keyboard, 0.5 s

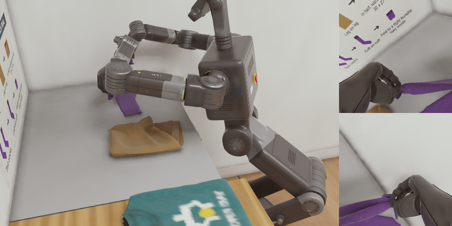R -256 815 1938, -3 100 5, -57 -6 82, 0, tips 17 44 122, 21 58 126, 4 53 125, -13 49 122, -27 52 110. L -308 815 1639, 0 100 0, 97 0 26, 0, tips 15 -46 122, 22 -57 126, 4 -55 125, -13 -50 122, -27 -52 109. Base. Camera 1746, -3 50 87, 100 5 0

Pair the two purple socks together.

R> d34 f35 w5 i1 e3 j1 L> d34 f34 w5
